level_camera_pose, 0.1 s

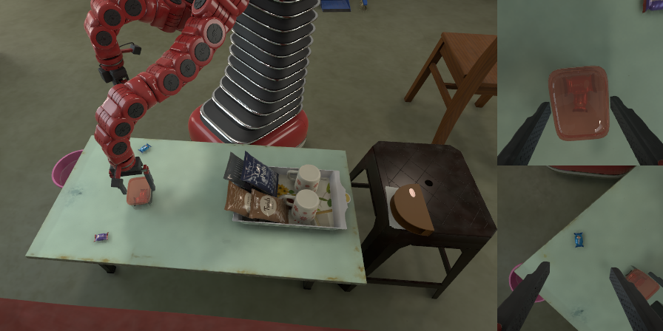R -391 638 751, -1 100 -1, 65 -1 -76, 80. L -356 811 529, 0 100 0, -99 0 -15, 79. Camera 870, 0 79 61, 100 0 0
R402660438499600499565499424080 L411703382500600500401500485079

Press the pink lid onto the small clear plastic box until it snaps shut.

L411703382500600500401500485080
